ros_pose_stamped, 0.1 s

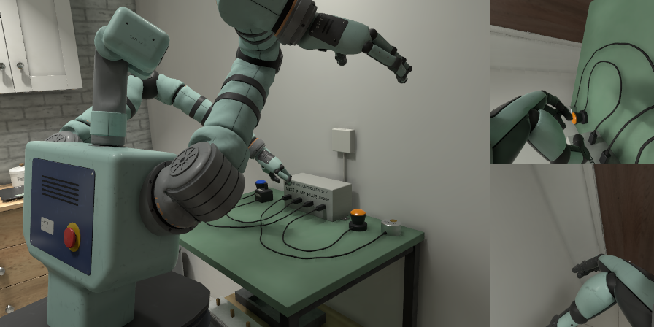R 226 -444 434, 86 -6 -51, -19 -96 -21, 81, tips 13 -10 103, 18 89 104, 3 90 105. L 551 -75 129, 55 -16 -82, 28 96 0, 15, tips 14 -20 91, 14 -59 92, 5 -37 62. Base. Camera -306 -647 424, 75 62 -22, 63 -78 -6
right_pose: {position: {x: 0.2260, y: -0.4442, z: 0.4340}, orientation: {x: -0.858, y: 0.134, z: -0.493, w: 0.044}}
right_gripper: {position: 0.0806}
right_thumb: {thumb_x: 0.0126, thumb_y: -0.0103, thumb_z: 0.1033}
right_index: {index_x: 0.0178, index_y: 0.0890, index_z: 0.1043}
right_middle: {middle_x: 0.0034, middle_y: 0.0896, middle_z: 0.1053}
left_pose: {position: {x: 0.5505, y: -0.0748, z: 0.1288}, orientation: {x: 0.135, y: 0.945, z: -0.041, w: 0.296}}
left_gripper: {position: 0.0149}
left_thumb: {thumb_x: 0.0140, thumb_y: -0.0203, thumb_z: 0.0906}
left_index: {index_x: 0.0144, index_y: -0.0588, index_z: 0.0917}
left_middle: {middle_x: 0.0051, middle_y: -0.0368, middle_z: 0.0621}
base: {forward: 0.0000, left: 0.0000, turn_left: 0.000}

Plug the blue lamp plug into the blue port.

finished: true
